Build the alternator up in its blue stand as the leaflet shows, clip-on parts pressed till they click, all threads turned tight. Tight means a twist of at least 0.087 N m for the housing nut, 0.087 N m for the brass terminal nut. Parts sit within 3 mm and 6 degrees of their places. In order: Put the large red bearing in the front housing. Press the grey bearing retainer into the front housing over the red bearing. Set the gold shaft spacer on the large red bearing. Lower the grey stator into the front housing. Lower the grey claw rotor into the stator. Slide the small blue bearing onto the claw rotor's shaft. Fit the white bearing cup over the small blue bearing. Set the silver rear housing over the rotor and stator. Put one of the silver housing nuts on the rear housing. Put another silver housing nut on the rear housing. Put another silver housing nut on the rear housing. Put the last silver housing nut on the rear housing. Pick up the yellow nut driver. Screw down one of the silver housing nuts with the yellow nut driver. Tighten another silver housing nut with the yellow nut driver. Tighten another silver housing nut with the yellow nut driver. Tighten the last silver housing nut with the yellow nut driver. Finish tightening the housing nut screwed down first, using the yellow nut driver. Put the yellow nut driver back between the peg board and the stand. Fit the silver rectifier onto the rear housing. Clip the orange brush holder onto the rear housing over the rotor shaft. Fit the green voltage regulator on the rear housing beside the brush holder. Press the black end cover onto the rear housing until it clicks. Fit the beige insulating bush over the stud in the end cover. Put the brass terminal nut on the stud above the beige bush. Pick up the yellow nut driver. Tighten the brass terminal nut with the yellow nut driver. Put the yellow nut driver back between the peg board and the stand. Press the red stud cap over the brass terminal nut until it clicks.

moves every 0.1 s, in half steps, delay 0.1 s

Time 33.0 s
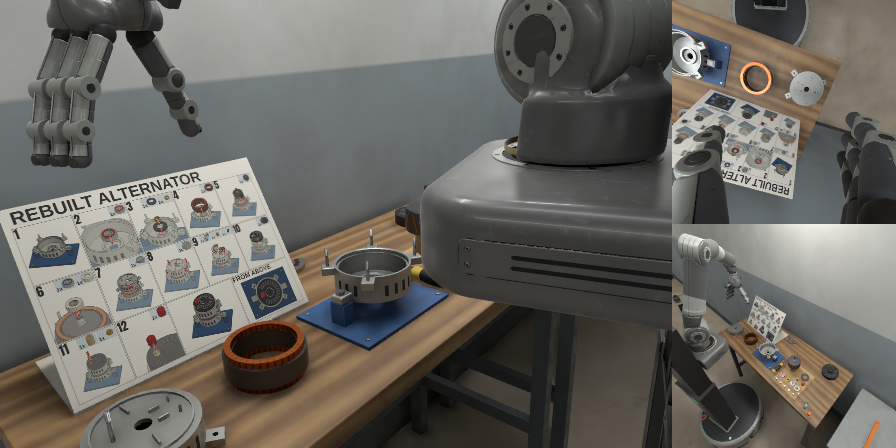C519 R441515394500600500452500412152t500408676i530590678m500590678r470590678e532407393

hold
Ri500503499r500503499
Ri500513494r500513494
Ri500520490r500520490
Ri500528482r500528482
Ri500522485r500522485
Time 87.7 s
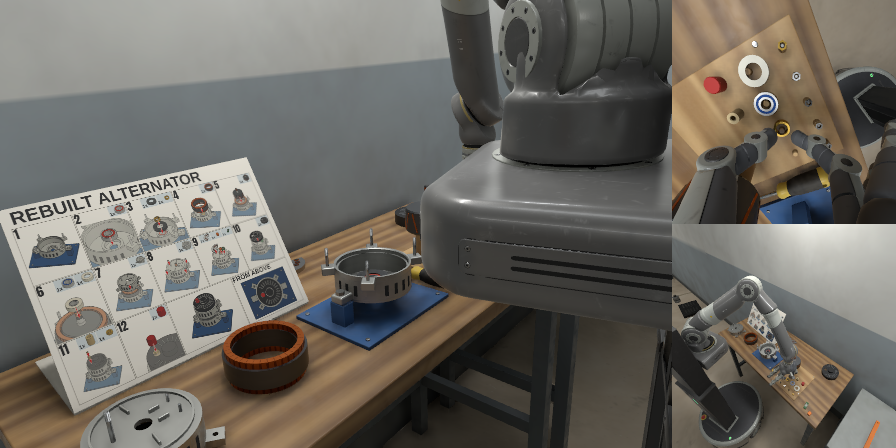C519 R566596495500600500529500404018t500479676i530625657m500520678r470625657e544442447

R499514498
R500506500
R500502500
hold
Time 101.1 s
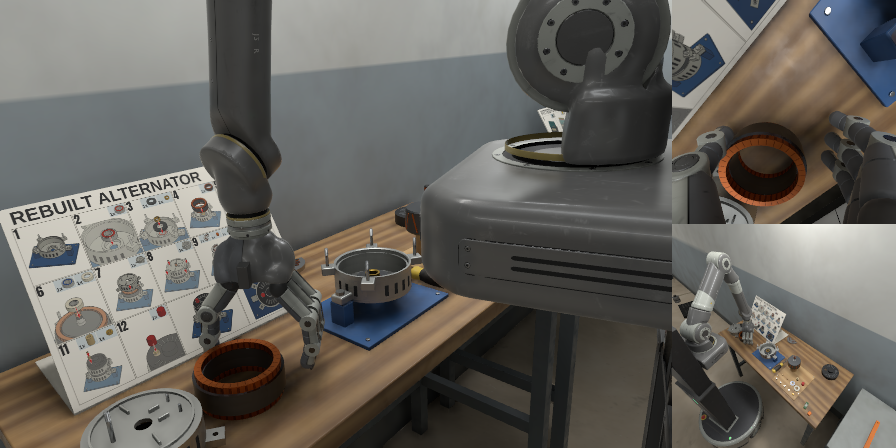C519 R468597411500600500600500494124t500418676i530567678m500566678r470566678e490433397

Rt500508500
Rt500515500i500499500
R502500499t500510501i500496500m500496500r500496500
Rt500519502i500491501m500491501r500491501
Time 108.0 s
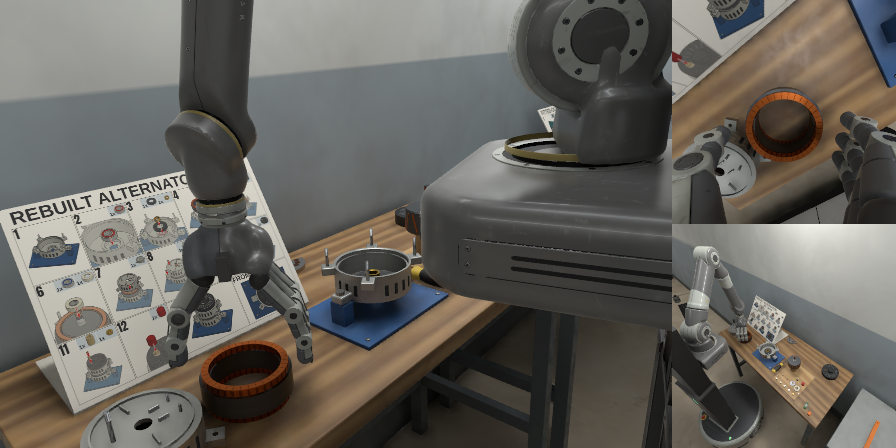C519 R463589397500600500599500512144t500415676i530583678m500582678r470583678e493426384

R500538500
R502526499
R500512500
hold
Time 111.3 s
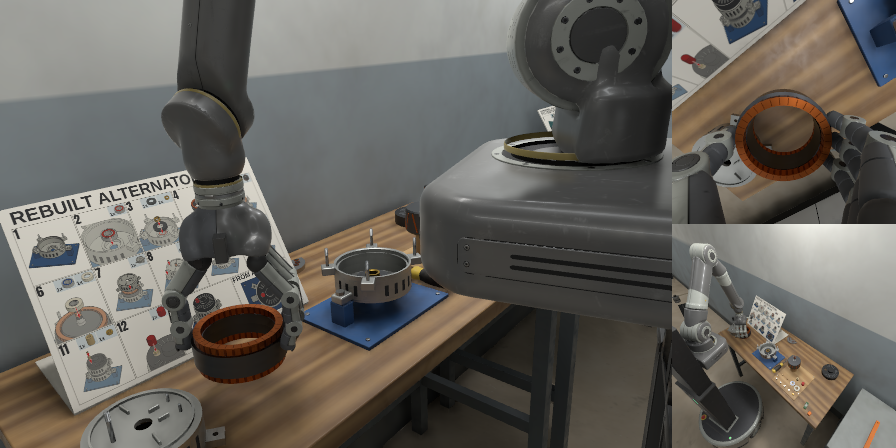C519 R463580398500600500599500511119t500427676i530563679m500570678r470563678e497421383

R526440529500514500500e554470497
R538452546500520500500e549478507
R550462562500524500500e545482515
R558470569500530500500e540488521
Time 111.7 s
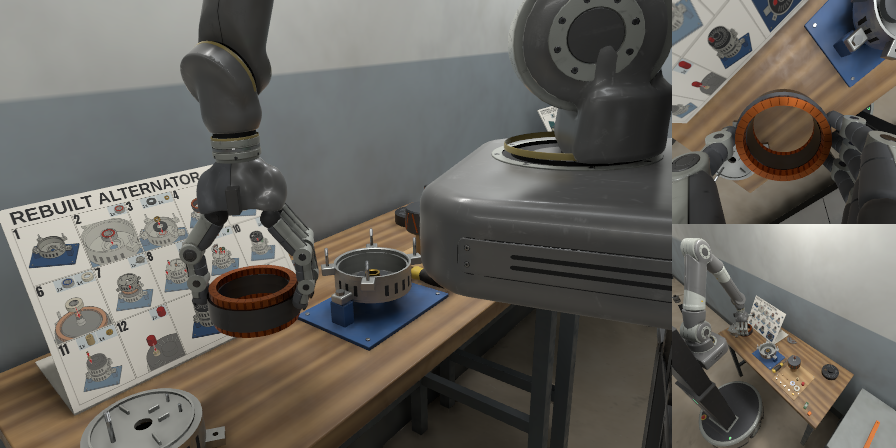C519 R469569406500600500600500499119t500427676i530563679m500570678r470563678e509413382

R562474574500532500500e538490521
R565476576499534498500e536492520
R565474576500534500500
R565474576500532500500
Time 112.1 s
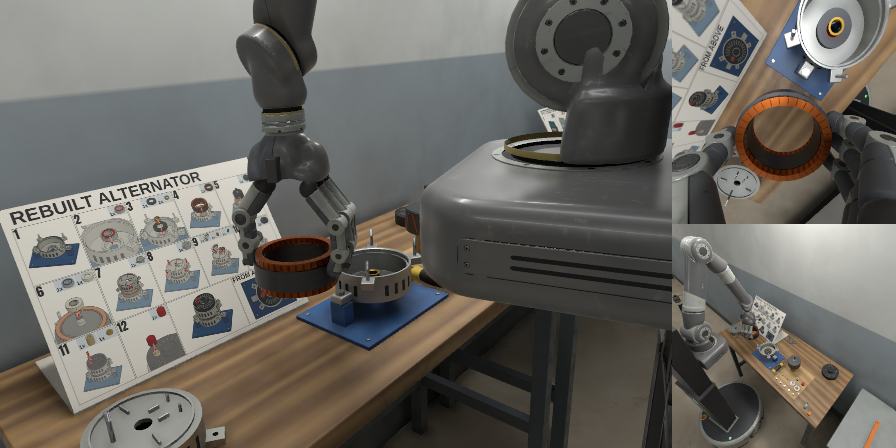C519 R483565423500600500597500474119t500427676i530563679m500570678r470563678e518410387

R565474578502532499500
R563474578502534499500
R563476576499534498500
R559480571499530498500
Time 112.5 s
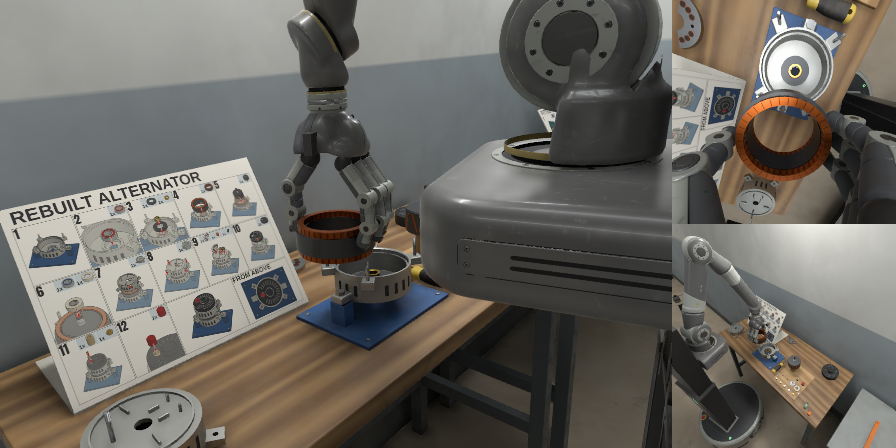C519 R499560442500600499585500447119t500427676i530563679m500570678r470563678e525409393

R555486566502528499500
R543496553502522499500
R533506536502516499500
R518514522502510499500
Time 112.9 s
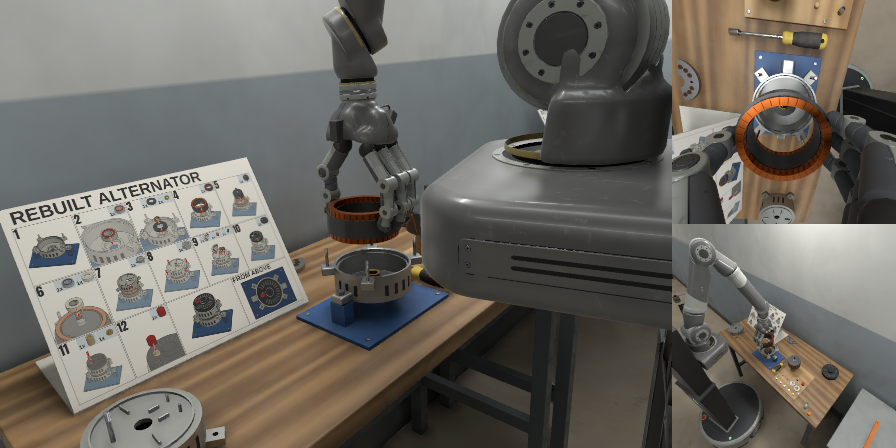C519 R509560453500600499575500434119t500427676i530563679m500570678r470563678e526410397

R509516508
R503510501
R500502500500500500500
hold
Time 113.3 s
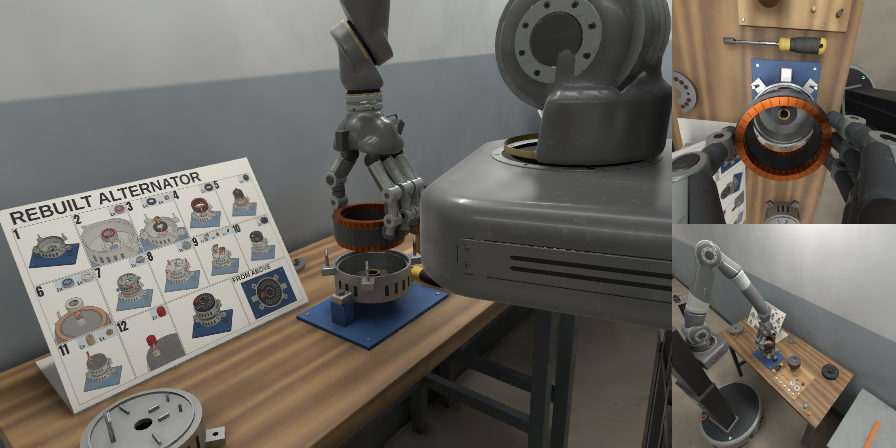C519 R510564455500600500573500432119t500427676i530563679m500570678r470563678e524412402

hold
hold
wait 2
R501498497
R501504497
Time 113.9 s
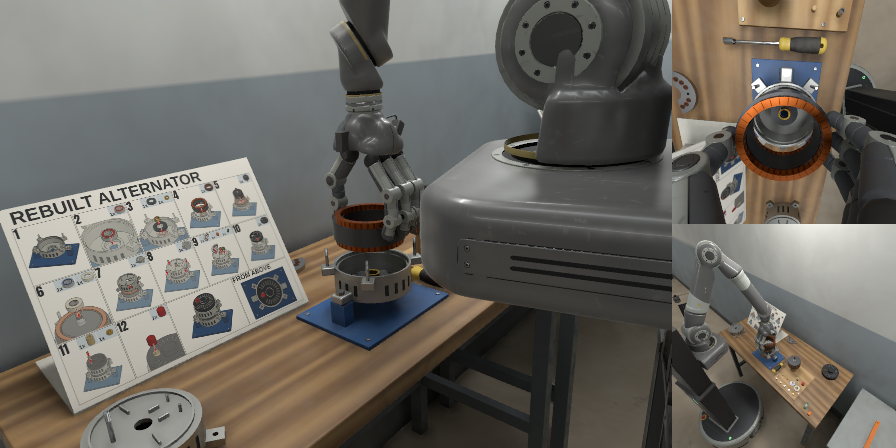C519 R510564455500600500573500432119t500427676i530563679m500570678r470563678e523413402

R501516497
R502528499
R502534499
R502532499e493520532
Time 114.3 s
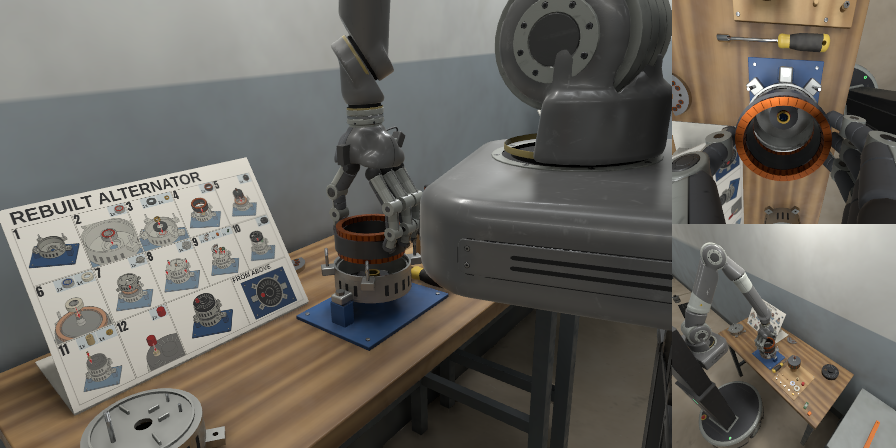C519 R510570455500600500573500432119t500427676i530563679m500570678r470563678e521415406

R502526499e496516527
R502516499e497512516
R499506498e499508509
R499500498e499506503
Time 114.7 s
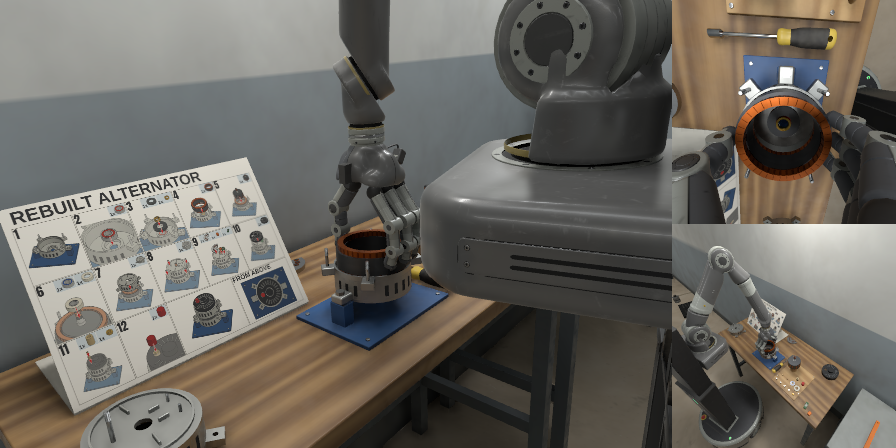C519 R510577455500600500573500432119t500427676i530563679m500570678r470563678e519419413

Re501502502
hold
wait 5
R501492497
hold
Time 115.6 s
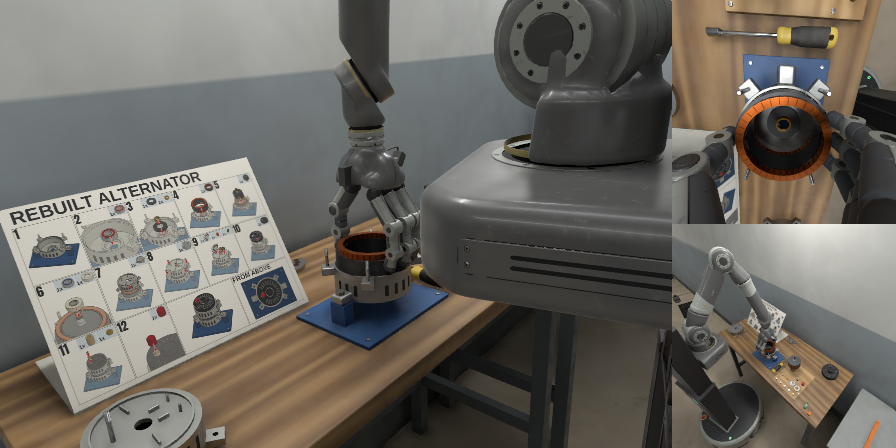C519 R510578455500600500573500432119t500427676i530563679m500570678r470563678e519420413

hold
R500492500
hold
R500494500
R502496499
R502498499
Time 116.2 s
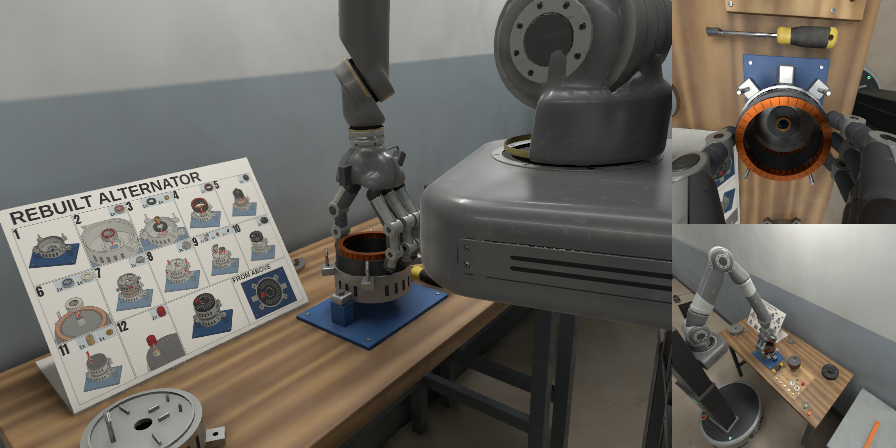C519 R510578455500600500573500432119t500427676i530563679m500570678r470563678e519420413

R500498500
R500498500
hold
R501496497
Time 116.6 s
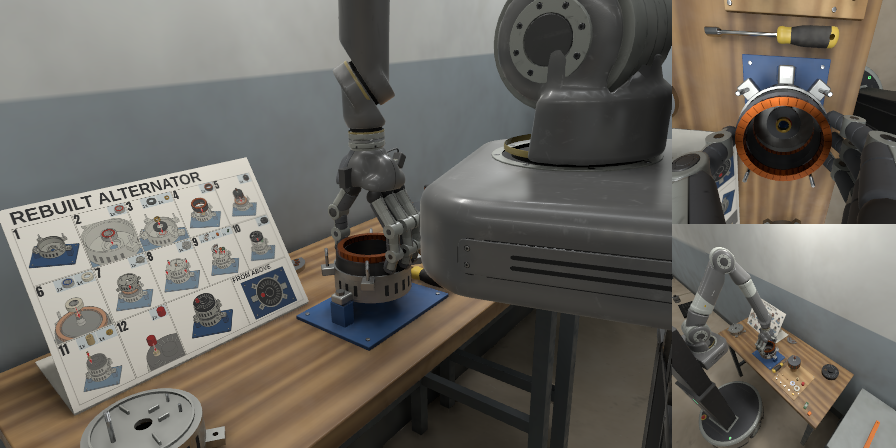C519 R510579455500600500573500432119t500427676i530563679m500570678r470563678e519420413

hold
hold
R500500500t500514502i500494500m500491501r500493500
Rt500501500i500500501m500500501r500500501
R500498500t500498500i500502500m500502500r500502500
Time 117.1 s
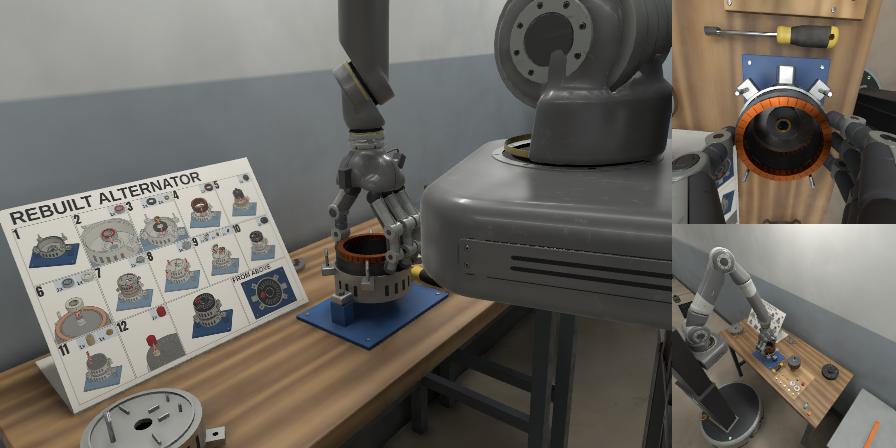C519 R511579455500600500573500432120t500427676i530563678m500570678r470563678e518420413

Rt500497500i500503500m500503500r500503500
Rt500497500i500503500m500503500r500503500
Rt500494500i500511500m500507500r500511500
Ri500511500r500512500
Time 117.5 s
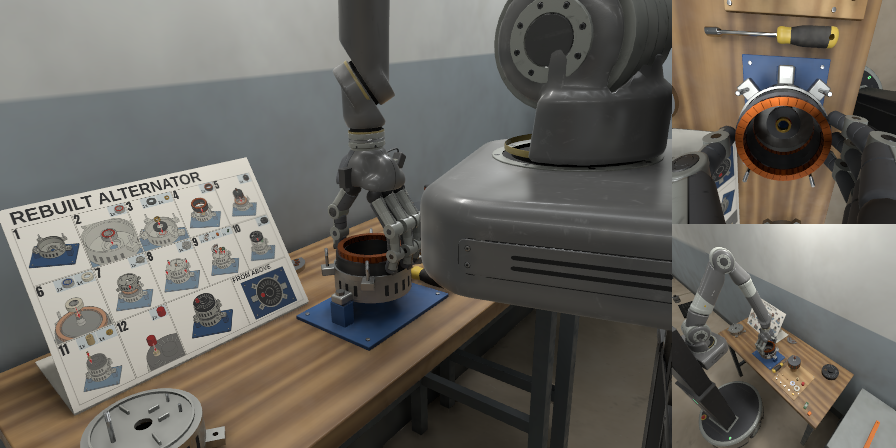C519 R511578455500600500573500432130t500422676i530568679m500575678r470568679e519420413

Rt500497500m500503500
Ri500504499
Rt500501500m500499500
R502496499
R502492499
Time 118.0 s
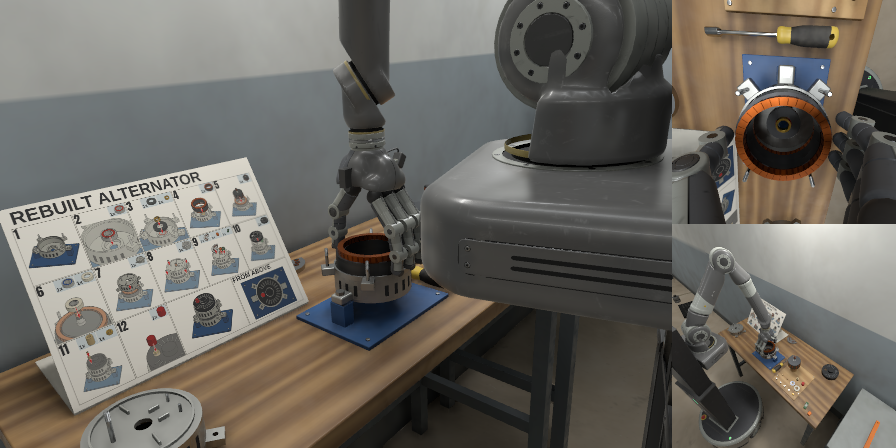C519 R511578455500600500573500432135t500420676i530577678m500578678r470577679e519420413

R499484498
R499476498
R500468500
R500466500
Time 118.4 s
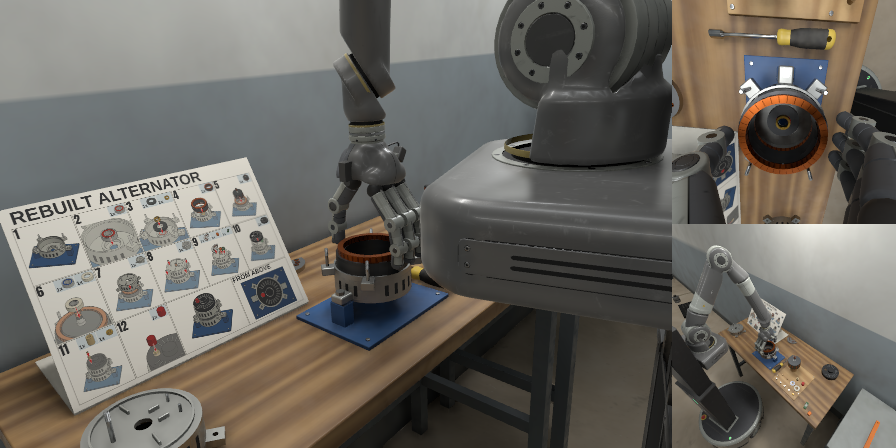C519 R511574455500600500573500432134t500420676i530577678m500578678r470578679e520417409

R500472500
R500482500
R500490500
hold
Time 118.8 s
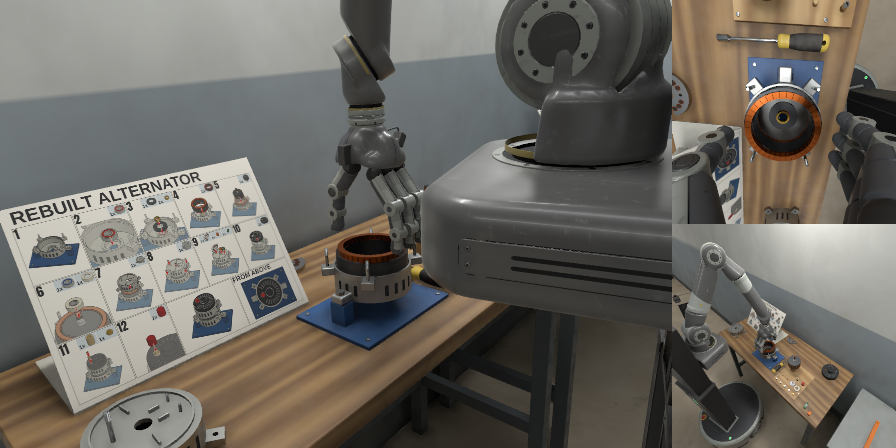C519 R511569455500600500573500432134t500420676i530577678m500578678r470578679e522415405

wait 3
Ri500501500
Rt500498500i500508499m500502500r500508498
Rt500494501i500521495m500506501r500521494
Rt500491501i500537486m500510500r500536486
